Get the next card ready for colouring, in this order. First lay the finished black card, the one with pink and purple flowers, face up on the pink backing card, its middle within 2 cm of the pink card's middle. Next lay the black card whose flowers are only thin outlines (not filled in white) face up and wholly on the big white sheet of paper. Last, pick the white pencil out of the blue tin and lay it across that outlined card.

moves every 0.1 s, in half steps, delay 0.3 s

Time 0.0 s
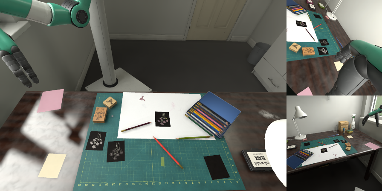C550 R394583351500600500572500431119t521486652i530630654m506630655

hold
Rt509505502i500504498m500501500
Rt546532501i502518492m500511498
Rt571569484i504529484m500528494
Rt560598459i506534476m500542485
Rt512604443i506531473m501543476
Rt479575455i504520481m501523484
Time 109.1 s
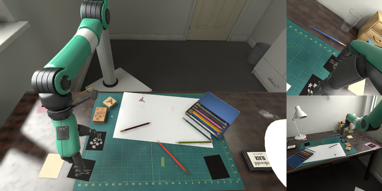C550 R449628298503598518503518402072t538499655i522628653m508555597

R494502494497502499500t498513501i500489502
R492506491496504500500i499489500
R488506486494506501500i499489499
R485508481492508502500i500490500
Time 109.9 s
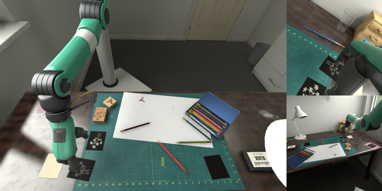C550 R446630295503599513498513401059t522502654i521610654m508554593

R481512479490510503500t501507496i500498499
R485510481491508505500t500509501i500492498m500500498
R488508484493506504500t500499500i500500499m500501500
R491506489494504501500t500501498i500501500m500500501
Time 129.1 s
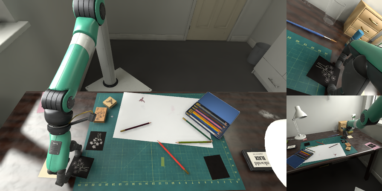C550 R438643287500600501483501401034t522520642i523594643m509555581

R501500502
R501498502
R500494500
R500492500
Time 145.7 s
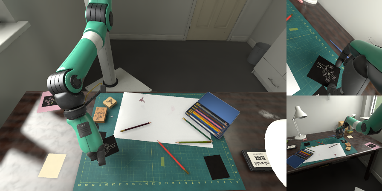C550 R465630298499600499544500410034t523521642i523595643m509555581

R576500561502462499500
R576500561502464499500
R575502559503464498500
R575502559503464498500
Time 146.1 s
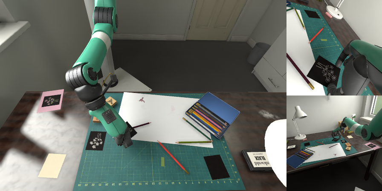C550 R482630312499600499567500426034t523521642i523595643m509555581

R575502559502462499500
R576502561502462499500
R576502561502464499500
R575500559502464499500
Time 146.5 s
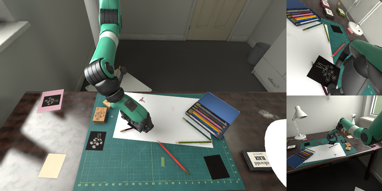C550 R498630325499600500585500447034t523521642i523595643m509555581

R574502557502464499500
R569508553502466499500
R559516547502472499500
R535528529502482499500
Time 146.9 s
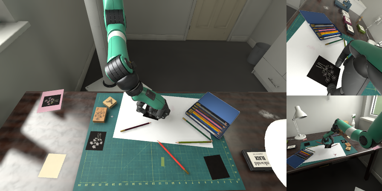C550 R515630338499600499596501473034t523521642i523595643m509555581

R514536513
R504524502501498497500
R500508500
hold
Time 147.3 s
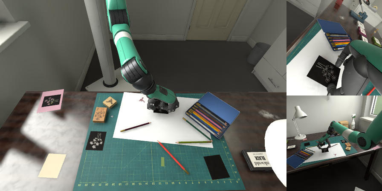C550 R526636346499600500600501491034t523521642i523595643m509555581

R500500500
R500502500
R500512500
R500520500
R501524502
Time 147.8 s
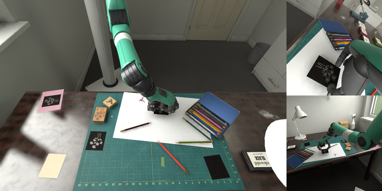C550 R526637346500600500600500491034t523521642i523595643m509555581

R501522502
R500514500
hold
hold
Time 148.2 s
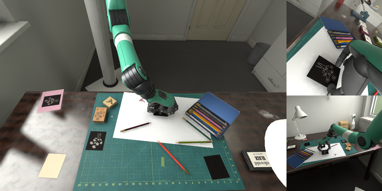C550 R526641346500600500600500491034t523521642i523595643m509555581

R500500500t500503499
R500498500t500501501i500499501m500500502
R500496500t499498503i499502503m500500507
R500492500t499496504i499504504m500500508
R500482500t499495504i499505504m499500508
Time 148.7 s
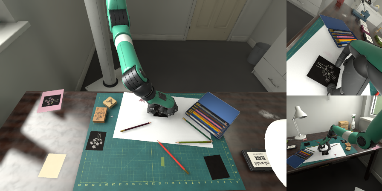C550 R526642346500600500600500491034t523521642i523595643m509555582

R500470500m500500505
R500458500m500500503
R500452500
R500468500
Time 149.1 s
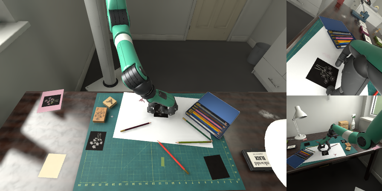C550 R526640346500600500600500491040t522517646i522600648m508555591

R500490500
hold
hold
R503500498500502500500t500497505i500501506
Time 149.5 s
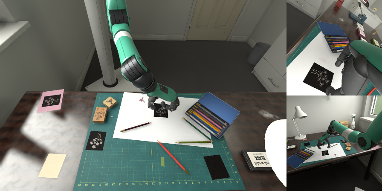C550 R526632346500600499600500491041t522516647i522600648m509555593

R508500498500504500500t500491506i500507506
R515498494501506502500t498486505i500512504
R522498490501508502500t501483502i500516501
R532500487500510500500t501482500i500515500
R537500484500514500500t502485499i501512499
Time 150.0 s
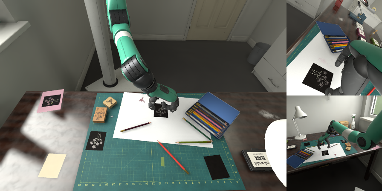C550 R527632346500600500599500489047t522512651i521604654m509555593

R542498481500516500500t499491498i500509498
R546498481498518501500t499497499
R550500479499520503500
R555498476501520502500
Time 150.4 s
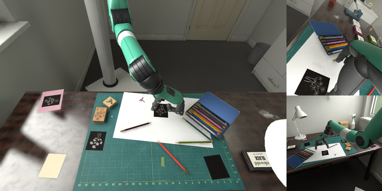C550 R533632343499600501598501481079t522489653i522624654m509555593

R555498476500520500500i500501500
R557498475498522501500
R557500475498522501500
R555498476498522501500
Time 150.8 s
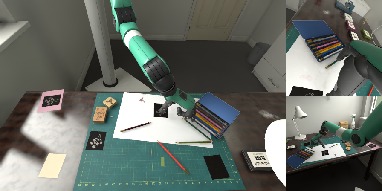C550 R544632338497600502594503467085t521487652i521629653m509555593

R552498478498520501500
R550498479498518501500
R544498480500518500500
R539498483500516500500
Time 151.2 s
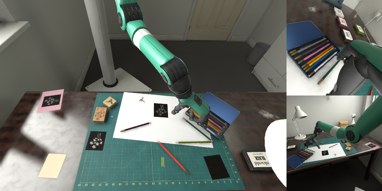C550 R556632332496600503587504452085t521486652i521630653m509555593

R531500485498512501500
R526500490498508501500
R517498493499506498500
R509500495499504498500
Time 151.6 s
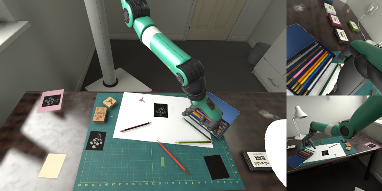C550 R566631327496600504580506440085t521486652i521630653m509555593

hold
R502500499
hold
hold
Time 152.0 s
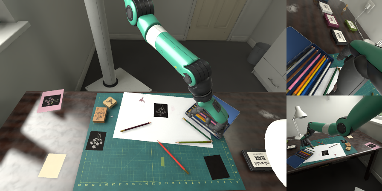C550 R571631325496600504577505436085t521486652i521630653m509555593

R504512516
R509524527
R507528521
R503526510
R500520504
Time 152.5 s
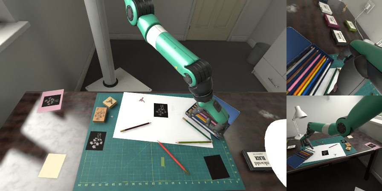C550 R571632327496600504577505436085t521486652i521630653m509555593

R500510500
R499506498
R500504500
R500502500
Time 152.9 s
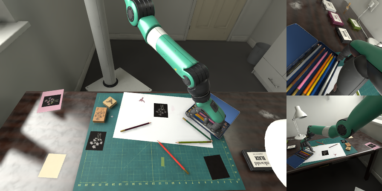C550 R572638330496600503577505436085t521486652i521630653m509555593

hold
hold
Ri500499500
hold
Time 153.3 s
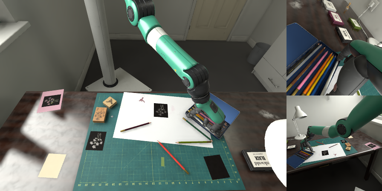C550 R572639330496600503577505436085t521486652i521630653m509555593

hold
hold
hold
hold
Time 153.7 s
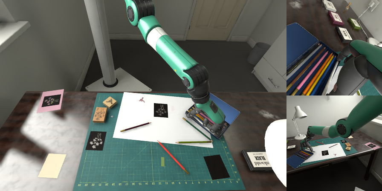C550 R572639330497600503577505436085t521486652i522629653m509555593

hold
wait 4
Ri500499500
Ri500497500
Ri500496501
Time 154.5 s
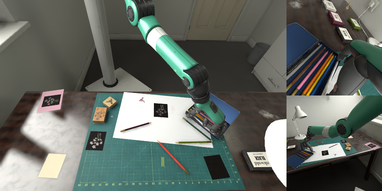C550 R572639330496600503577505436085t521486652i522629653m509555593

Ri501495502
Ri501493503
hold
Ri500495501
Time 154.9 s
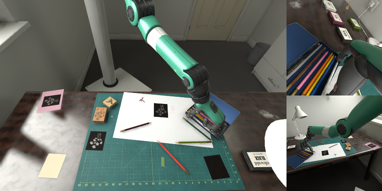C550 R572639330496600503577505436084t521486652i522626653m509555593

R498502501501500502500
Ri500499500
hold
hold
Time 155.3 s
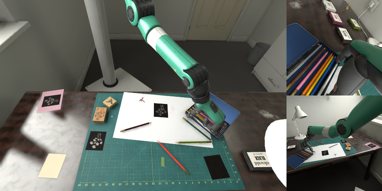C550 R572639330497600503577505436081t521486652i522621655m509555593

hold
hold
Ri499498500
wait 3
Ri500497501
hold
hold
R498502504
R495502507
R492502509
R490502510i501498500
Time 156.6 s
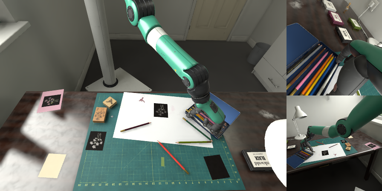C550 R572639330496600503577505436081t521486652i522620655m509555593

R492502509
R493500508t500508502i500495502
R496494505i499498501
R498486501t500511503i500494501m500500498
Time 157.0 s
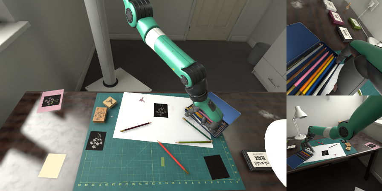C550 R570639331496600503577505436080t521486652i522619655m509555593

R500476500t500513503i500490501m500499496
R500472500t500515503i501487501
R500482500500504500500t500495498i500507498m500500502
R499494503500510500500t500495497i500506497
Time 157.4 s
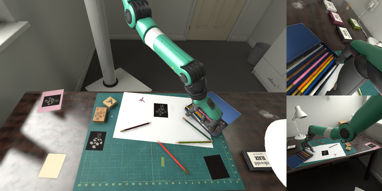C550 R570637332496600503577505436068t521496654i522614656m509555592

R498498504500512500500t500499497i499500498
R499498503500514500500t500507499i500491499
R498500504500522500500t500511500i500488493
R497500506499530498500t500510498i502488487
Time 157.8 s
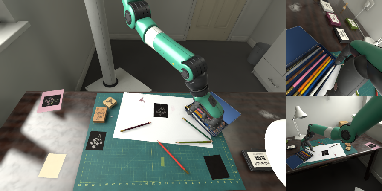C550 R569633333496600504573505432063t521500654i522612655m509554592

R495500507499534498500t501511491i503488482
R495498507499536498500t502511484i503490488
R493500508500536500500t502509482i502490494
R493500508500536500500t501508489i501491499
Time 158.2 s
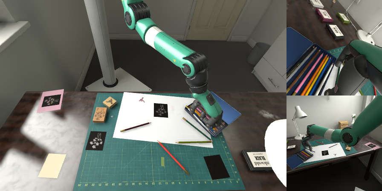C550 R569633334498600504560504420043t522512652i523596644m509554593

R493500508500536500500t500511495i501490500
R496500509497534499500t500510499i500495500
R495498507497534499500i500496500
R495500507500536500500t500506500i500498500
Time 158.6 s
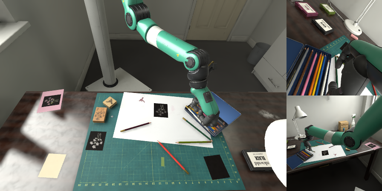C550 R567633335501600505535504406023t524525634i526583635m509554593

R496500509500536500500t500499499i500497499
R495498507498536501500t501505497i502491496m500500497
R496498509498536501500t500502500i500500501m500500501
R495500507498536501500t500503501i499503501m500500501
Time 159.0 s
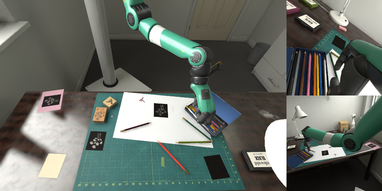C550 R566633337503600503508503400011t524535633i526578635m509554593

R495500507498536501500t500499501i499503501
R495498507500534500500t500501500i500502500
R494498510500534500500
R496498509498536501500
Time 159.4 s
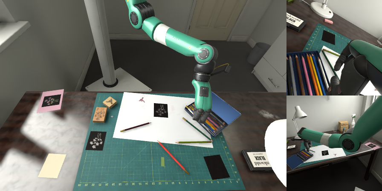C550 R565633339504600501480502402008t524537633i526577635m509554593

R496500509498536501500t500501500
R495500507498536501500
R495498507498534501500
R496500509500532500500
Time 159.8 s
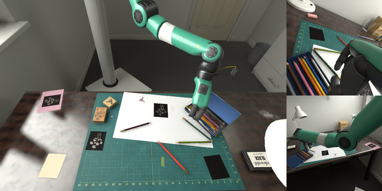C550 R564633341505600499451501413008t524538633i526578635m509554593

R497500506500526500500
R498498504501520502500
R498498504501514502500
R499500503500508500500
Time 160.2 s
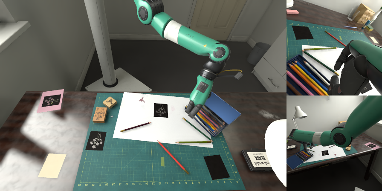C550 R563633342505600497433501426007t524539633i526578635m509554593

R498500501500508500500
R500500500501506502500
R500500500500504500500
hold
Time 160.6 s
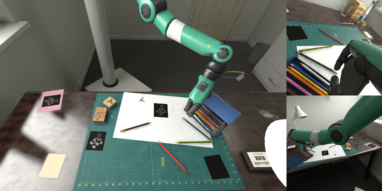C550 R562633343504600496426500433007t524539633i526578635m509554593

hold
hold
R502506508500506500500
R504514519500512500500
R502520524501516502500
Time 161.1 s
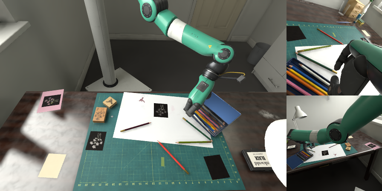C550 R562633343504600496424500435007t524539633i526578635m509554593

R500522525501518502500
R501524518500514500500
R501524511500508500500
R500524504
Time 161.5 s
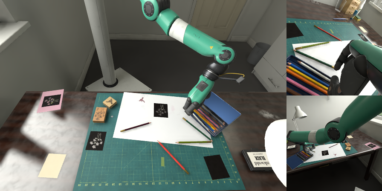C550 R563636346503600496419500441007t524539633i526578635m509554593

R503520501
R500512500
R500504500
hold
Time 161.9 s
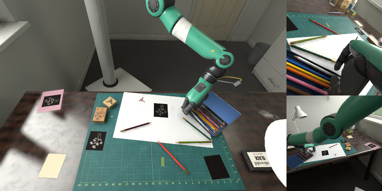C550 R563641349503600495415500447007t524539633i526578635m509554593

Rt499504500i500495500
hold
Rt500504500i501495500
Rt501503500i501495500
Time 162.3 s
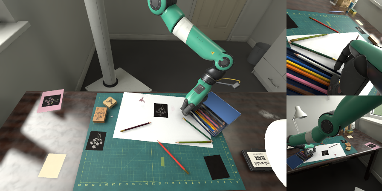C550 R563643349503600496415500447007t524539633i526578635m509554593

Rt500503500i500495500
Rt500503500i500495500
Rt500503500i501495500
Rt500499500i500499499
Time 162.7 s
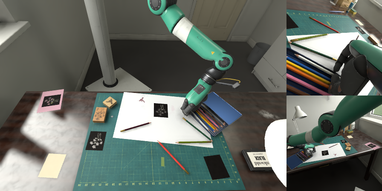C550 R563643349503600496415500447000t524543633i527572635m509554593

Rt501502499i501498498m500500498
Rt500503498i500497498m500499496
R500496500t500504498
R500492500m500500496
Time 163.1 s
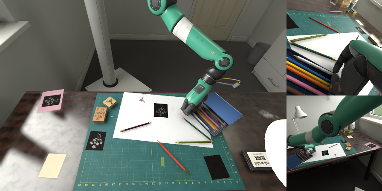C550 R563643349503600496415500447000t524544634i527569636m509554593

R500488500i501496498m500500496
R500484500m500500496
R500480500m500500496
R500478500m500500496
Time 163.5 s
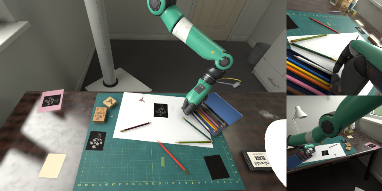C550 R563642349503600496415500447000t524544633i527569636m509554588

R500474500m500501497
R500466500t501503499m500501498
R498474501
R500488500
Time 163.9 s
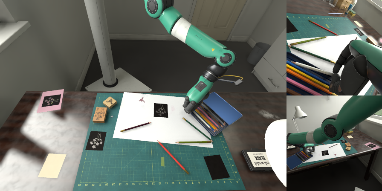C550 R563638349503600496415500447000t524546633i528567635m509554583

hold
hold
hold
R487498501500492500500
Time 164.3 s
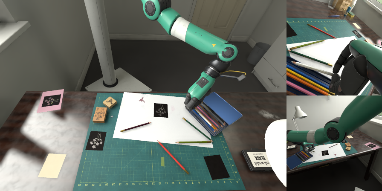C550 R563633349503600496415500447000t524545633i528567635m509555581

R469494502499482498500
R451494503499474498500
R442492503497468499500
R436494504496464498500
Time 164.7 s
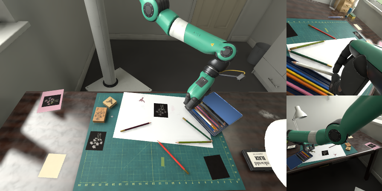C550 R560632349503600496419500442000t524545633i528567635m509555581

R431498505498464497500
R430502503498464497500
R433502504496462498500
R434504505497462499500
